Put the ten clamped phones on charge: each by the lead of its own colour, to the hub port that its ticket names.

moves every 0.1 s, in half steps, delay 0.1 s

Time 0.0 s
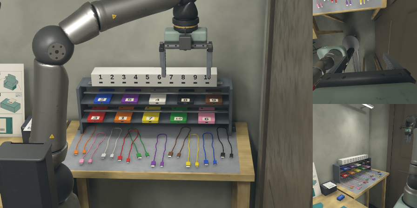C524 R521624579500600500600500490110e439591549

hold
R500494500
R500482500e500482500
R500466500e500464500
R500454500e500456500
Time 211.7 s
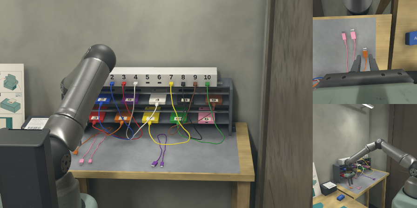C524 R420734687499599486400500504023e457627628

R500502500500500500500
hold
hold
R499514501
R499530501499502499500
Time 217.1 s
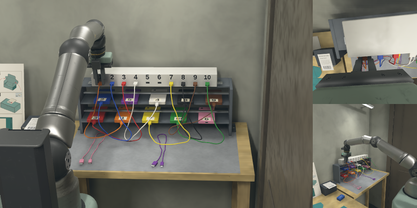C524 R444687728501599514600500491015e438623630

hold
R503502519507500499500
R504502513
R503502506
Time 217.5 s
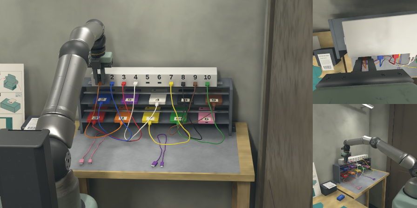C524 R444687728501599513600500491015e438624631

hold
hold
hold
R501502501
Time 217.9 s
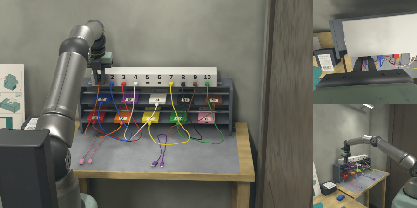C524 R444687728501599515600500491015e438622630

R501502499501500499510
R501502499500500500508
R500498500500500500500
R500490497
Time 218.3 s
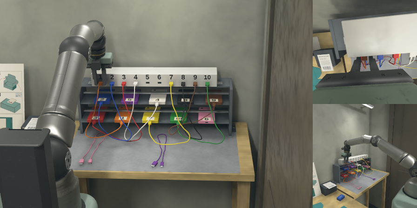C524 R444687728501599515600500490023e438621629

R498482489500502500497
R497476473501512499500
R495478456501528499500
R491498433502554496500
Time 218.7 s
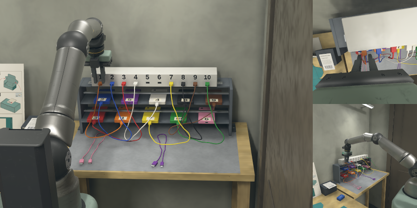C524 R443683724503599516599500484020e437616626

R489524416502578493500
R488538409500592492500
R489544407498598491500
R489548413496600493500
